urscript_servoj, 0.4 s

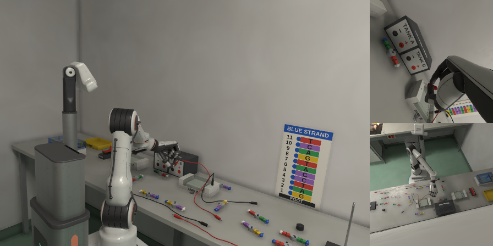R joints -42 0 120 -95 50 58, 596 238 128, 44 -41 -80, 89 34 31, 0, tips 25 51 155, 26 79 157, 9 64 89, -14 61 79, -31 59 72. Torso joints 318. Base. Camera -521 -884 720, 71 68 -21, 70 -71 7
servoj([-0.7312, 0.0059, 2.0933, -1.6501, 0.8767, 1.0144])
rq_move(255)
set_thumb([0.025, 0.051, 0.155])
set_index([0.026, 0.079, 0.157])
set_middle([0.009, 0.064, 0.089])
set_ring([-0.014, 0.061, 0.079])
set_little([-0.031, 0.059, 0.072])
set_torso([0.318])
set_base([0.000, 0.000, 0.0000])

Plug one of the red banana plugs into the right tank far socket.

servoj([-0.7599, -0.0327, 2.0940, -1.4936, 0.8391, 1.1939])
set_thumb([0.026, 0.060, 0.151])
set_index([0.027, 0.071, 0.153])
set_ring([-0.015, 0.061, 0.079])
set_little([-0.030, 0.059, 0.073])
